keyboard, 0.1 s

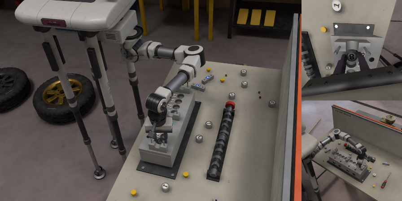R -69 1041 868, 0 100 1, -100 0 8, 33. Base. Camera 1997, -7 68 73, 99 11 0

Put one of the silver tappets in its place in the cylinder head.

> f2 x11
